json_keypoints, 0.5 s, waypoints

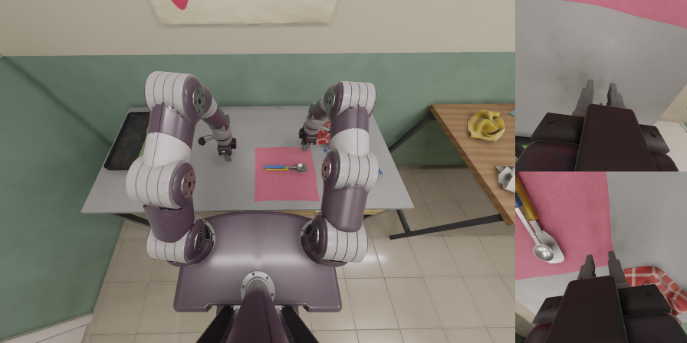R 529 -238 853, 1 0 -100, 100 0 1, 27. L 448 135 884, 1 0 -100, -100 1 -1, 28. Base. Head 0 62. Camera 7 -1 1561, 47 0 -88, 0 -100 0
{"right": {"points": [527.5, -237.3, 972.7, 505.4, -237.6, 852.5, 552.5, -237.7, 853.0]}, "left": {"points": [447.0, 135.4, 1003.6, 423.8, 135.2, 883.4, 471.9, 134.9, 883.8]}, "base": [0.0, 0.0, 0.000], "head": [0.001, 1.083]}

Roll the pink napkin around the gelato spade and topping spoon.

{"right": {"points": [530.3, -198.9, 972.9, 508.4, -198.4, 852.6, 555.4, -198.8, 853.2]}, "left": {"points": [446.7, 135.4, 1003.9, 423.4, 135.3, 883.8, 471.6, 135.0, 884.1]}, "base": [-1.5, -35.3, -0.002]}
